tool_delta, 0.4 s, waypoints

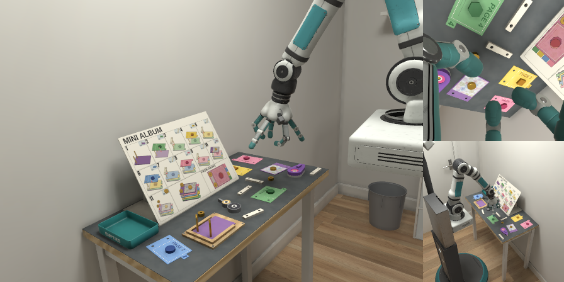R 180 352 1110, -21 97 15, -49 -24 84, 41, tips 0 -30 133, 112 -37 129, 16 22 132, -16 22 132, -112 -37 129. Base. Camera 1339, -2 29 96, 100 7 0

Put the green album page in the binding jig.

R489476600500500500499t500501500i500501500m501501501r499501501l500501500
